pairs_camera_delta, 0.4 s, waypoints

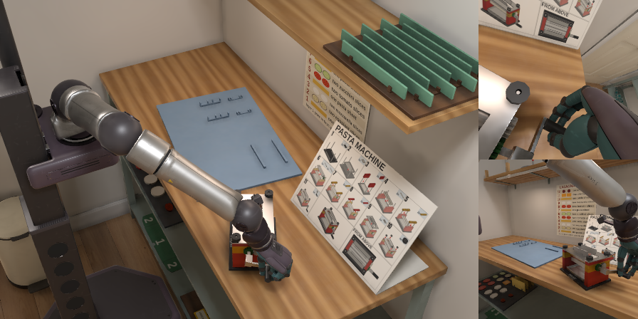R 80 300 1508, -23 72 65, 97 24 8, 12, tips 14 30 124, 24 57 124, 5 58 125, -10 43 56, -22 41 51. Base. Camera 1290, -1 -76 -65

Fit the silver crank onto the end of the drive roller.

position x=+1 y=-5 z=+6 rotation rx=+0.0 ry=-0.6 rz=-0.4 grip=-11 thumb thumb_x=+7 thumb_y=+26 thumb_z=-10 index index_x=-3 index_y=-11 index_z=-4 middle middle_x=+0 middle_y=-11 middle_z=-5 ring ring_x=+0 ring_y=-1 ring_z=+0 little little_x=+0 little_y=+0 little_z=+0
